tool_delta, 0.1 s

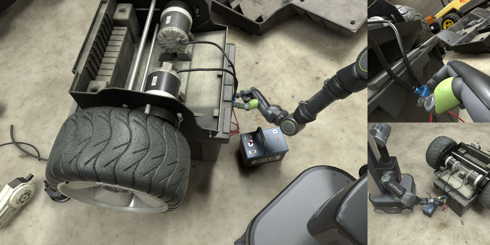R 96 885 559, -97 25 8, 7 -4 100, 10, tips 17 30 113, 20 61 112, 7 50 62, -13 48 55, -26 46 51. Camera 1119, -9 88 47, 99 10 0

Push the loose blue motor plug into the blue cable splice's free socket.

R506498498500500500490t503520493i503483494m500500500r500500500l500500500
